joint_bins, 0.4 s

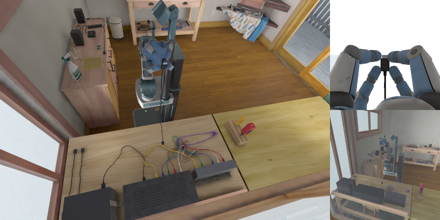R joints -81 -1 -32 93 -9 8 139, 90 533 750, -1 94 35, 70 26 -66, 29, tips 0 -23 156, 20 0 155, 0 25 157, -25 0 157. Torso joints 557. Base. Camera 212 958 1083, -19 -54 -82, -97 25 7

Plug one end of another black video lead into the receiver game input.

144 120 93 145 123 144 134 22 128 128 128 128 128 128 128 128 128 128 128 128 128 128 128 128
